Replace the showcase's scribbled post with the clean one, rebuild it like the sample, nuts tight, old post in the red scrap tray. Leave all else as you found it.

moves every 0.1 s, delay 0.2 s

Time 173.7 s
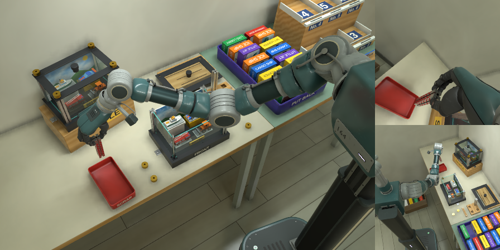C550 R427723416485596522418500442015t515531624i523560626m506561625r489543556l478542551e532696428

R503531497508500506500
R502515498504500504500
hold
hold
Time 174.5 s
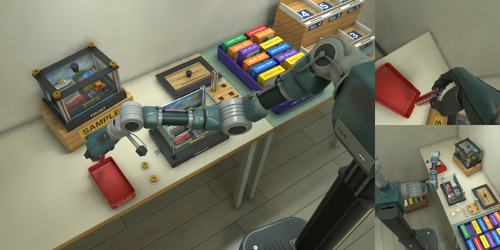C550 R428738416476591534419500442015t515531624i523560626m506561625r489543556l478542551e538702427

R504526501t501510497
R503523500i499494498m500497499
R502517499t501510498
R504510496499499500500t501509498i499494498
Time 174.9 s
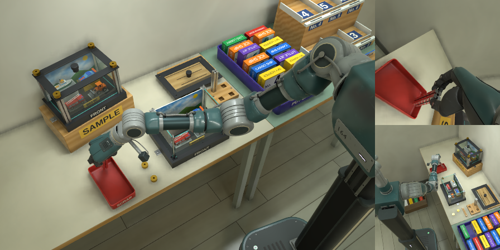C550 R429748416476591534419500441016t515530624i524560626m506561625r489543556l478542551e540704427

R507506492498500499500
R509506489497500498500
R510509487497500498500i499495498
R511513486496500497500t502509498e504503491
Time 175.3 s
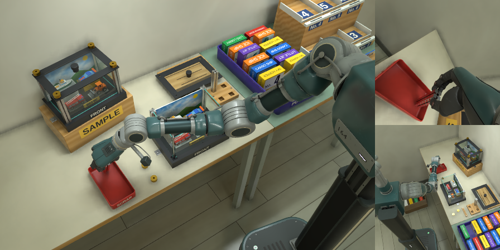C550 R431752413477592532419500441016t514530624i523560625m506561625r489543556l478542551e541705426

R512516485495500496500
R512518484495500496500
R512520486495500497500
R511522487495500497500
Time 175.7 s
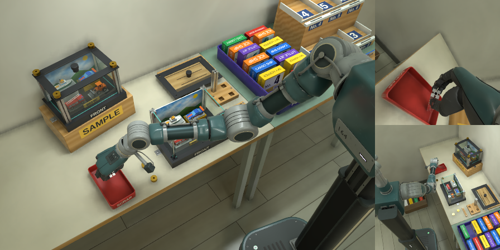C550 R435759407481595526419500441016t515530624i523561625m506561625r489543556l478542551e543706423

R509522490495500496500
R506521492495500497500
R504519494495500497500
R503516496497500498500
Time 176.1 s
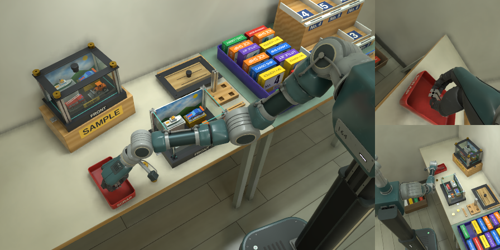C550 R439768403486597519419500441016t515530624i523561625m506561625r489543556l478542551e543707421

R503512497498500498500
R503509498498500499500
R502506499498500499500
hold
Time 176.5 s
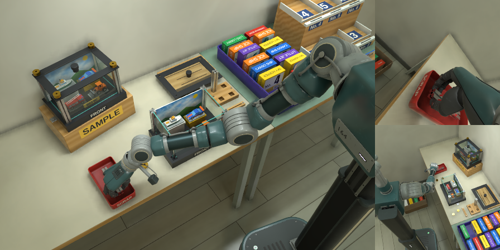C550 R440775401489598515419500441016t515530624i523561625m506561625r489543556l478542551e542706420

hold
hold
Rt500505499i500497500m500499500
R501499499500501500500t500501500i500499500m500499500
Rt500499500i500501500m500501500
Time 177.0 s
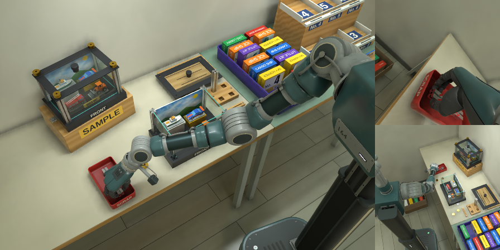C550 R440775401490598514419500441016t515530624i523561625m506561625r489543556l478542551e541705420

Rt500498500i500502500m500502500
R502497500t500498500i500503500m500503500
R502494500t500497500i500503500m500503500
R502485500t500492500i500509500m500509500r500498504l501499503
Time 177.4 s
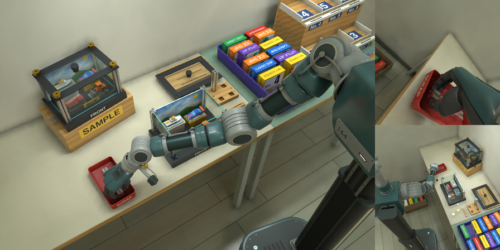C550 R439775401490598514419500442020t515528625i524562626m506563625r489543556l478542551e541705420

R502473499t500488500i500514500m500514500r500499504l500499503
R502455499t500488500i500515500m500515500r500498507l501498506
R502442500r500500504l500499503
R502434501r500500504
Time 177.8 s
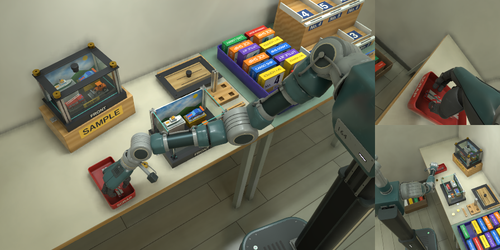C550 R440765401490598514419500442044t515517625i524576626m506576625r490542560l478540554e543707421

R504433503500501500500r500500502l500500502e495497503
R510436512500504500500r500500502
R518443522499509499500r500500502
R528458537499514498500l501500502
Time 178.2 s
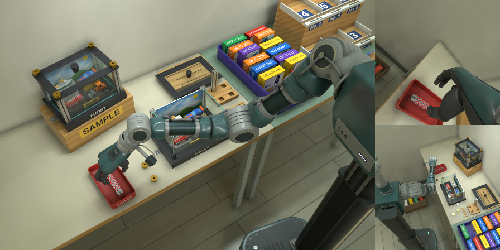C550 R440741402489598514418500443053t515513625i524580626m506581625r490541564l478540557e544707424

R535474548498517498500r500499501
R539488554498519499500
R539496556498521499500r500499501e531514516
R540501556498521499500e532513513
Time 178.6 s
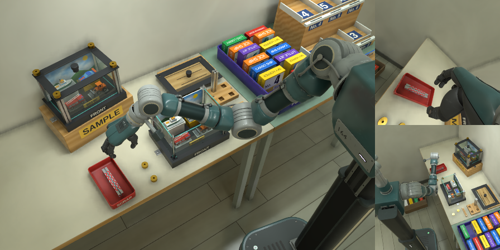C550 R452725418493599514408499461053t515513625i524580626m506581625r490541566l478540559e552711432

R540501556498521499500e531511512
R541501557498521499500
R540501557498521499500
R540501557498521499500
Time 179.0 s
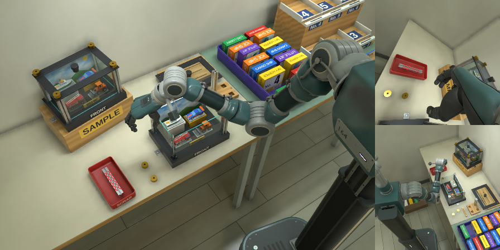C550 R468724442498599512401499489053t515513625i524580626m506581625r490540566l479540559e566716437

R540501557498521499500
R541501556498521500500
R541501556498521500500
R541500556498521500500
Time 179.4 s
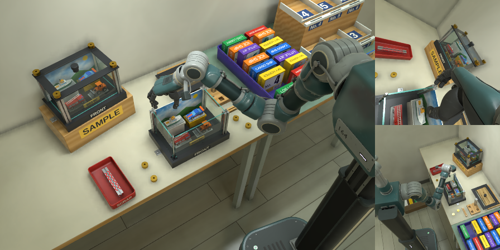C550 R485725466502600508402500519053t515513625i524580626m506581625r490540566l479540559e577718441

R540500556498521500500
R540500556499520501500
R540500556499520501500
R541500555499521501500
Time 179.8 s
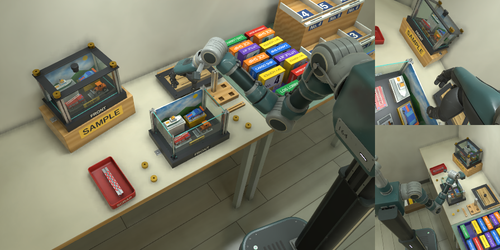C550 R501725489503600504412500548053t515513625i524580626m506581625r490540566l479540559e584719444

R540500555499521501500
R539500554499520501500
R537503552499519501500
R531514542499516501500
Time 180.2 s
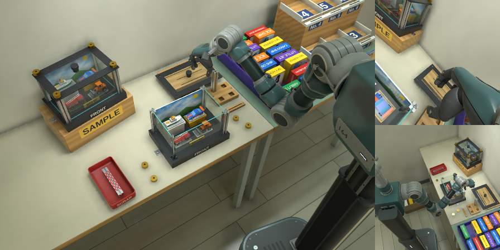C550 R518725513501600501430500572053t515513625i524580626m506581625r490540566l479540559e588717448

R522525529500511501500
R512529515501506500500
R505526505
R501515500500501500500
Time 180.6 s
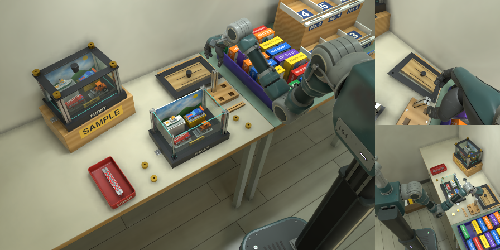C550 R529732529500600500446500584053t515513625i524580626m506581625r490540566l479540559e590717449

R500505499
hold
hold
hold
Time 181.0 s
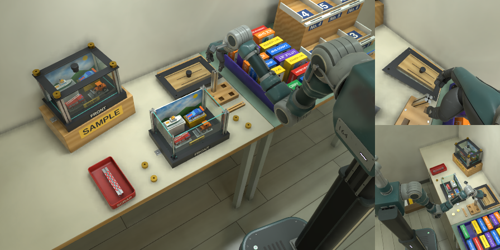C550 R530738529500600500447500585053t515513625i524580626m506581625r490540566l479540559e590718448

hold
hold
R499499498
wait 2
R501500499
hold
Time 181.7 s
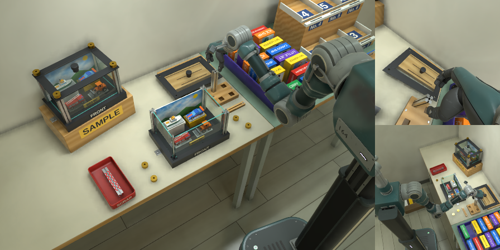C550 R530738529500600500447500585053t515513625i524580626m506581625r490540566l479540559e590718448

R501504499t500506500i500494500m500494500
R502512498501499500500t500511500i500489500m500489500
R502519497t500512500i500488500m500488500
R502520498t500511500i500487500m500488500
R501516499t500511500m500489500
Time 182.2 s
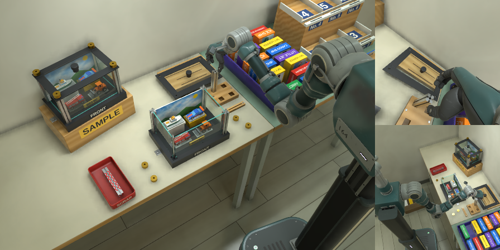C550 R530742529500600500446500584035t515522625i524571626m506572625r490540566l479540559e591719446

R501512499t500506500i500494500m500495500
R501508499t500504500i500496500m500496500
R500504499t500502499i500497499m500498499
Rt501509497i499495498m500495498r500500498l500500499
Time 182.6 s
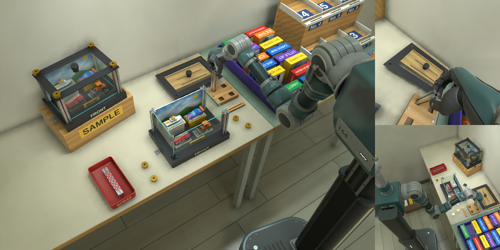C550 R530748529500600500446500584018t515530625i524563626m507563626r490540566l479540559e592719444

Rt501515495i499493497m499493497r500500497l500500497
Rt502517495i499493498m499493497l501500497
Ri499492498m499492497r500500497
Rr500500497l501501498
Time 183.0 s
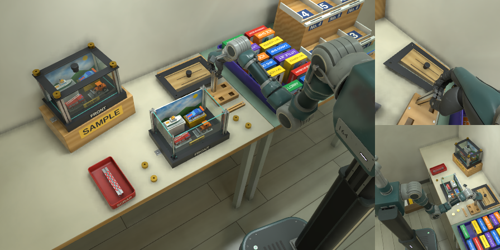C550 R530748529500600500446500584015t515531624i524561625m506562625r490540564l478540557e592719444

Rt501516495i499491497l501500498
R501497499r500500497l500500498
R501492499l500500498
R501486499r500501497l500500498
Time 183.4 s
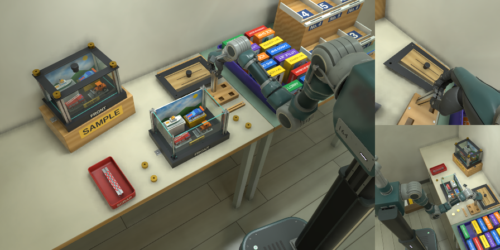C550 R530748529500600500446500584015t515531624i524561625m506561625r490540560l479540554e592719444

R500482499
R500479499i498492498r500501498l500501498
R501475499
R501464499
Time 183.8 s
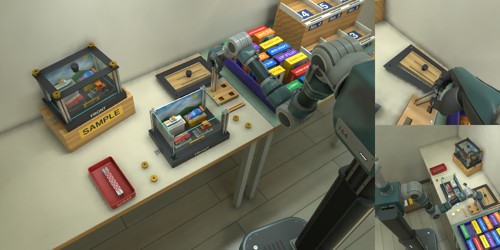C550 R530742529500600500446500584015t515531624i524561625m506561625r490541558l479540552e592719446

R501450499t502516495i499492497r500501499l500501499
R501440499
R500435498t502514495i499493497m500493497r500501499
R497440491
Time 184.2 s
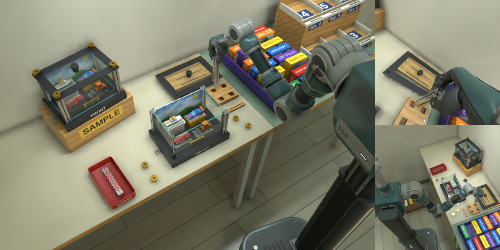C550 R530723529500600501446499584015t515531624i524561625m506561625r490542557l478542551e589716453

R493451481t502515495r499501499
R486467467
R479483453
R475494443
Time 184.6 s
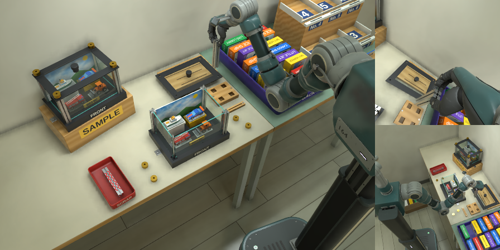C550 R527702522500600501447499584015t515531624i523561625m506561625r490542556l478542551e582711460

R473498439
R472499438
R473500439
R473500439
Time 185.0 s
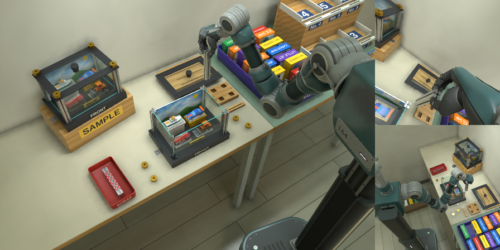C550 R516701497500600501447499585015t515531624i523561625m506561625r489542556l478542551e577714452

R473500439500500500500e477504472
R473500439e469505453
R473499439e468503442
R473499438e473499445
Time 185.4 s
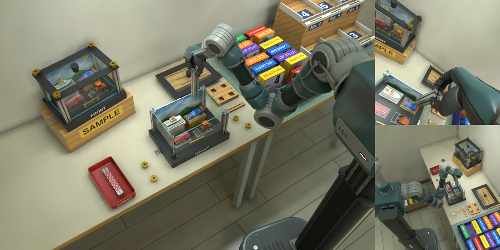C550 R503701469500600501447499585015t515531624i523561625m506561625r489542556l478542551e568717439

R474499439t501516495i499492498r500501500e479497453
R476499444e483495461
R479499451e486494468
R484502462e493496477
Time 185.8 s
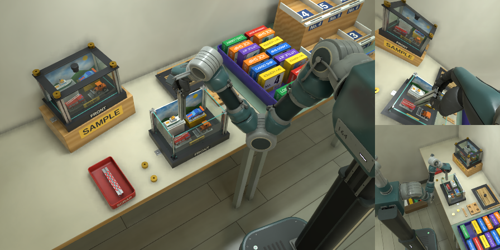C550 R491701444500600502446499584015t515531624i524561625m506561625r490543556l478542551e558716418

R491507477e500499486
R496508489500500500500
hold
hold
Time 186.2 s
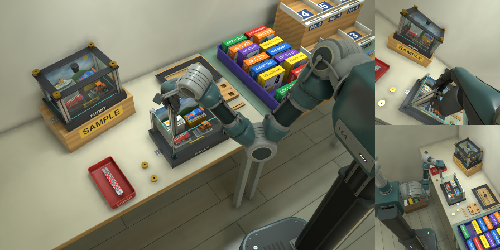C550 R487704435500600502446499584015t515531624i524561625m506561625r490543556l478542551e557715411

hold
hold
hold
R503499500
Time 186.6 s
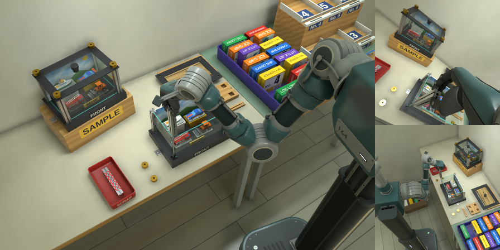C550 R487704435500600502446499584015t515531624i524561625m506561625r490543556l478542551e557715411

hold
hold
hold
R501498499501501501500
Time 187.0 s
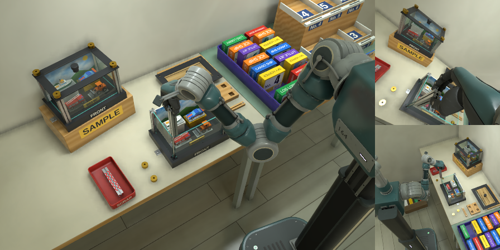C550 R488704436500600502446499584015t515531624i524561625m506561625r490543556l478542551e558715411

R501498499501502503500
R501500499
R502501499
hold
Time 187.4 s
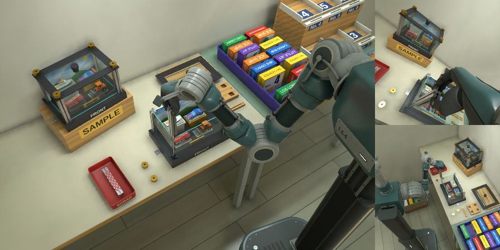C550 R487704436498600503448497585015t515531624i524561625m506561625r490543556l478542551e559715411

R501500499
hold
hold
R501500500
R501501500
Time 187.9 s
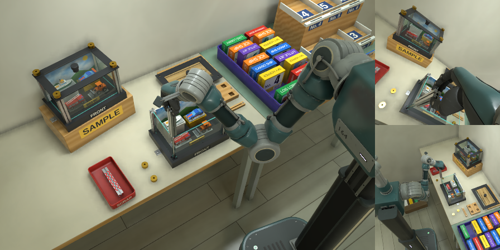C550 R487704435498600503448497585015t515531624i524561625m506561625r490543556l478542551e559716411

R501502499
R501502499
R502503499
R502504500
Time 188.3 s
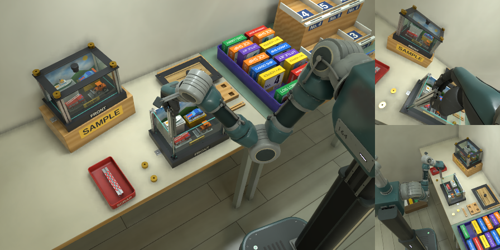C550 R487705435498600503448497585015t515531624i524561625m506561625r490543556l478542551e560716411

R502504500
R501504499
Ri498491497
hold
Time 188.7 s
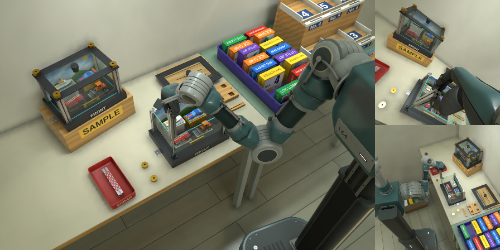C550 R487707436498600503448497585015t515531624i524561625m506561625r490543556l478542551e561716411

hold
R502501498
R501503496501501501500
R501503496
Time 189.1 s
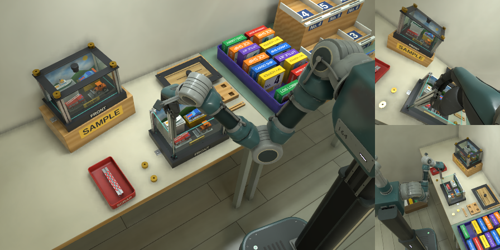C550 R487708435498600503448497585015t515531624i523561625m506561625r490543556l478542551e562717410

R501502498
R502503499
R502504499
R502504499
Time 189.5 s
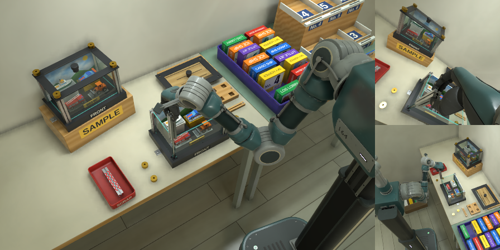C550 R487709434497600503449496586015t515531624i523561625m506561625r490543556l478542551e563717410

R501503499
R501502500
hold
hold
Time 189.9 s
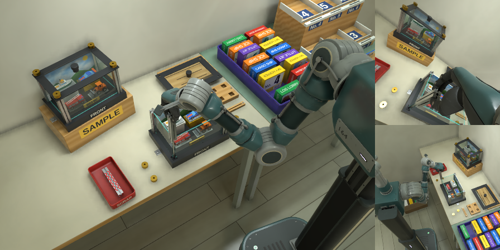C550 R487711434497600503449496586015t515531624i523561625m506561625r490543556l478542551e564718410

hold
R502510501
R502523503
R503535503
R502539501e524507505
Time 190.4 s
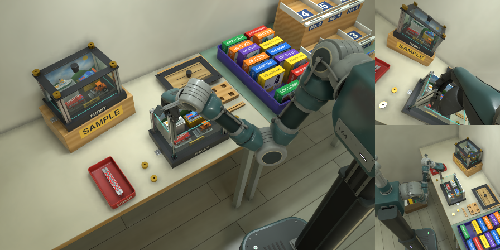C550 R487714435497600503448496586015t515531624i523561625m506561625r490543556l478542551e567719410

R501542500e523507517
R501541500e520506527
R501534501e515504529
R501525500e509502525
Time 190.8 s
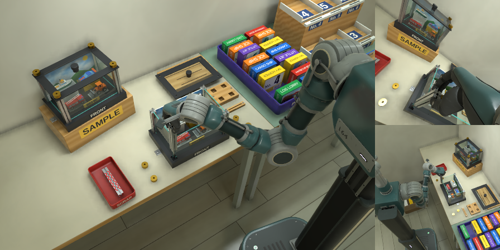C550 R487731436497600503449496586015t515531624i523561625m506561625r490543556l478542551e577722416

R501518500t501515495e505500518
R501514500e504500513
R501506500
hold
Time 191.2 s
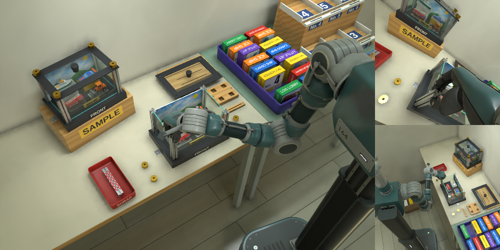C550 R488742436497600503449496586015t515531624i523560625m506561625r490543556l478542551e580722424

hold
R501501500t501512497i500494498m500495498e499499504
R501501500500501499500t500504499i500498499m500498499e498499508
Rt500499500i500501500m500501500e497499510
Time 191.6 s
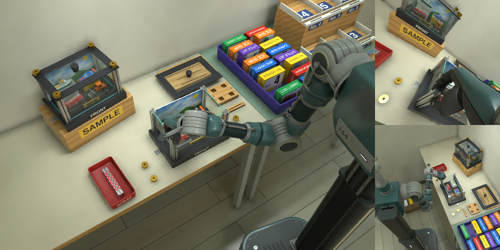C550 R487743436497600503449496586015t514531624i523560625m506561625r490543556l478542551e580722425

Rt500499500i499502500m500502500e498499510
R502499499t500499500i499502500m500502500e499499511
R502496499t500498500i500503500m500503500e498498513
R502485500t500495500i500508500m500507500r500499501l500499501e493496515
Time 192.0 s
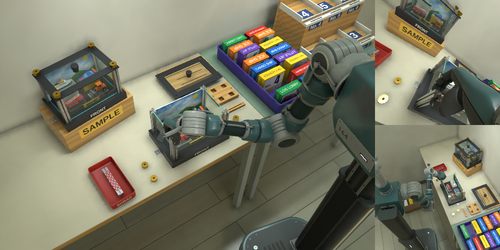C550 R488743436498600503449496586019t514528624i523562625m506563625r490543556l478542551e579721429

R502472503t501489500i500515500m500514500r500500503e490496510
R503462513t501485500i500522499m500518500r500499505l501498505e488497505
R505460526t501487500i501518499r501497505l501499503
R507469543500499500500i501508500r500498506l501499506
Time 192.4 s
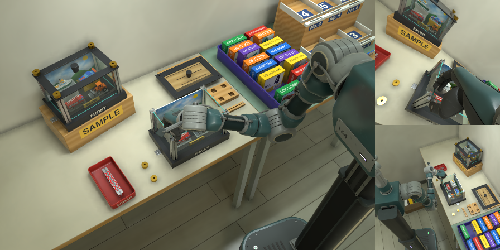C550 R488733438498600503449496586042t515519624i523576625m506576625r490543559l478541552e576720433

R509482558i501500501m500502501r500500503
R511493566500499500500i500497501r500501503l501499504
R511497568500499500500r500500502l500500502
R510499568500499499500e513490532
